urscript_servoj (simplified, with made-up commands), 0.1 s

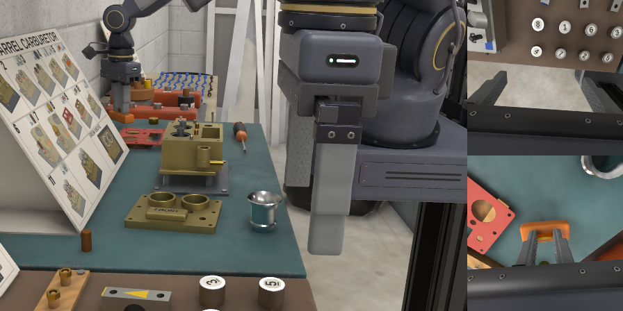R joints 21 55 2 65 -25 55 -53, 576 -391 837, 0 0 -100, 73 -68 0, 23. L joints 39 14 -23 93 -5 57 -59, 260 587 989, 0 0 -100, 0 -100 0, 110. Torso joints 542. Base. Camera 331 936 1128, -4 -95 -30, -100 3 5
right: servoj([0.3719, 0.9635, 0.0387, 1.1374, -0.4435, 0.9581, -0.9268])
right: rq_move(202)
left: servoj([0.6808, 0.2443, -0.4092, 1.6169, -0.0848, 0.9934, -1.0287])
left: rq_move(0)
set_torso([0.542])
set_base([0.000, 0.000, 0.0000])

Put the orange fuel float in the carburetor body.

right: servoj([0.2887, 0.8605, -0.0010, 1.3305, -0.4360, 0.8905, -0.7354])
right: rq_move(214)
